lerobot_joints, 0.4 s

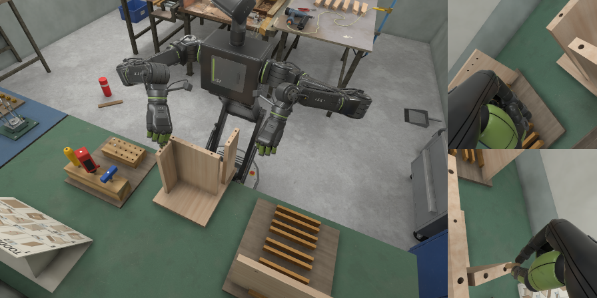R joints 90 22 -61 89 65 -86 10, 562 -38 1132, 21 -18 -96, 69 72 2, 0, tips 15 38 124, 16 56 126, 6 45 63, -10 43 56, -22 42 51. L joints 109 76 -85 131 79 -82 44, 404 280 1088, 1 9 -100, -98 17 0, 0, tips 21 -44 81, 18 -47 124, 6 -43 74, -9 -40 66, -22 -39 60. Torso joints 415. Base. Camera 990 355 1778, -60 -23 -77, -42 91 6
{"right_j1.pos": 89.9, "right_j2.pos": 21.9, "right_j3.pos": -61.4, "right_j4.pos": 89.5, "right_j5.pos": 64.5, "right_j6.pos": -85.8, "right_j7.pos": 10.2, "right_grip.pos": 0, "right_thumb_x.pos": 15.2, "right_thumb_y.pos": 37.9, "right_thumb_z.pos": 124.5, "right_index_x.pos": 16.1, "right_index_y.pos": 55.6, "right_index_z.pos": 125.7, "right_middle_x.pos": 6.4, "right_middle_y.pos": 44.7, "right_middle_z.pos": 63.2, "right_ring_x.pos": -10.1, "right_ring_y.pos": 42.8, "right_ring_z.pos": 56.0, "right_little_x.pos": -22.2, "right_little_y.pos": 41.8, "right_little_z.pos": 51.1, "left_j1.pos": 109.2, "left_j2.pos": 75.7, "left_j3.pos": -85.4, "left_j4.pos": 130.9, "left_j5.pos": 79.0, "left_j6.pos": -81.8, "left_j7.pos": 44.3, "left_grip.pos": 0, "left_thumb_x.pos": 21.4, "left_thumb_y.pos": -43.7, "left_thumb_z.pos": 80.8, "left_index_x.pos": 17.6, "left_index_y.pos": -47.5, "left_index_z.pos": 124.5, "left_middle_x.pos": 6.0, "left_middle_y.pos": -43.5, "left_middle_z.pos": 74.3, "left_ring_x.pos": -9.5, "left_ring_y.pos": -39.8, "left_ring_z.pos": 66.2, "left_little_x.pos": -22.2, "left_little_y.pos": -39.0, "left_little_z.pos": 60.0, "t1.pos": 415.1, "forward.pos": 0.0, "left.pos": 0.0, "turn_left.pos": 0.0}

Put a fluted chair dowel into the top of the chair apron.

{"right_j1.pos": 89.0, "right_j2.pos": 22.6, "right_j3.pos": -61.5, "right_j4.pos": 89.4, "right_j5.pos": 64.2, "right_j6.pos": -84.9, "right_j7.pos": 9.4, "right_grip.pos": 0, "right_thumb_x.pos": 16.8, "right_thumb_y.pos": 47.9, "right_thumb_z.pos": 121.2, "right_index_x.pos": 18.0, "right_index_y.pos": 45.2, "right_index_z.pos": 121.8, "right_middle_x.pos": 6.3, "right_middle_y.pos": 44.2, "right_middle_z.pos": 63.4, "right_ring_x.pos": -10.0, "right_ring_y.pos": 42.8, "right_ring_z.pos": 56.3, "right_little_x.pos": -21.9, "right_little_y.pos": 41.8, "right_little_z.pos": 51.1, "left_j1.pos": 109.2, "left_j2.pos": 75.8, "left_j3.pos": -85.4, "left_j4.pos": 130.9, "left_j5.pos": 79.0, "left_j6.pos": -81.8, "left_j7.pos": 44.3, "left_grip.pos": 0, "left_thumb_x.pos": 21.3, "left_thumb_y.pos": -43.6, "left_thumb_z.pos": 80.8, "left_index_x.pos": 17.6, "left_index_y.pos": -47.5, "left_index_z.pos": 124.7, "left_middle_x.pos": 6.7, "left_middle_y.pos": -43.6, "left_middle_z.pos": 74.4, "left_ring_x.pos": -9.4, "left_ring_y.pos": -39.8, "left_ring_z.pos": 66.2, "left_little_x.pos": -21.9, "left_little_y.pos": -39.1, "left_little_z.pos": 60.1, "t1.pos": 415.1, "forward.pos": -0.1, "left.pos": 0.0, "turn_left.pos": 0.0}
